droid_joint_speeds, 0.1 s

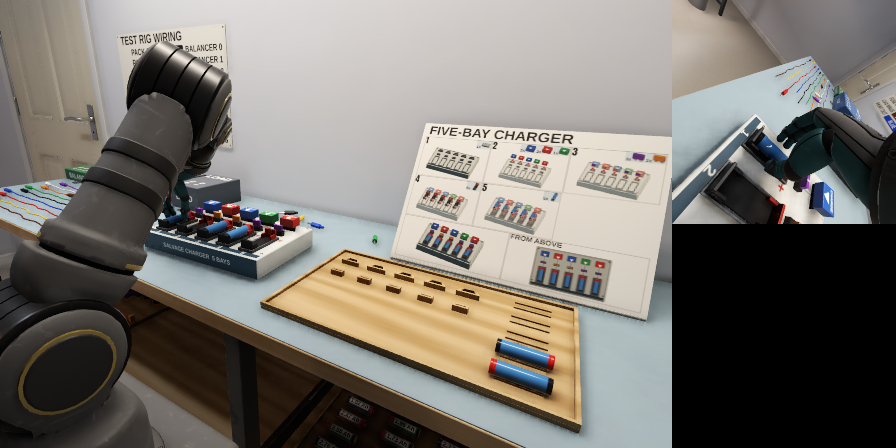R joints 4 36 49 82 6 53 -62, 432 336 889, 0 0 -100, -7 100 0, 29, tips 12 19 104, 17 60 105, 3 60 105. Torso joints 406. Base. Camera -40 -338 1130, 82 48 -32, 51 -86 3

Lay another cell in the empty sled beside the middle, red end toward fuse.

[0.42, -0.41, 0.12, 0.26, 0.24, 0.07, 0.03, 0.63, 0.000, 0.000, 0.000, 0.000, 0.000, 0.000, 0.000, 0.000, 0.000, 0.000, 0.000, 0.000, 0.00]
